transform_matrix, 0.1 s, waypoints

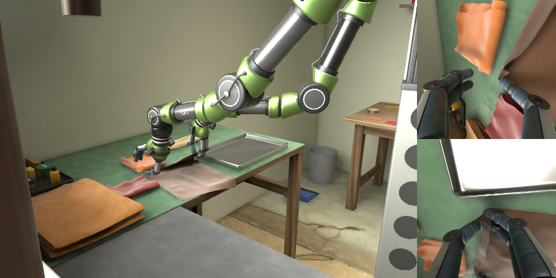R 634 -117 34, 14 -3 -99, -96 23 -14, 0, tips 0 -5 146, 12 3 147, -12 5 148. L 748 77 40, 71 -13 -69, -68 12 -72, 46, tips 0 32 145, 12 -31 147, -12 -31 146. Base. Camera -74 1053 534, 46 -83 -30, -87 -48 -1
right matrix: -0.231 -0.963 0.139 0.634 -0.973 0.228 -0.035 -0.117 0.002 -0.144 -0.990 0.034; gripper: 0.000; thumb: 0.000 -0.005 0.146; index: 0.012 0.003 0.147; middle: -0.012 0.005 0.148
left matrix: -0.176 -0.682 0.710 0.748 -0.984 0.123 -0.126 0.077 -0.002 -0.721 -0.693 0.040; gripper: 0.046; thumb: 0.000 0.032 0.145; index: 0.012 -0.031 0.147; middle: -0.012 -0.031 0.146
base: 0.000 0.000 0.000

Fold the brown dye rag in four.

right matrix: -0.230 -0.963 0.143 0.634 -0.973 0.227 -0.035 -0.117 0.001 -0.148 -0.989 0.035; thumb: 0.000 0.014 0.135; index: 0.012 -0.012 0.139; middle: -0.012 -0.012 0.139
left matrix: -0.176 -0.682 0.710 0.746 -0.984 0.123 -0.126 0.079 -0.002 -0.721 -0.693 0.048; gripper: 0.045; thumb: 0.000 0.033 0.146
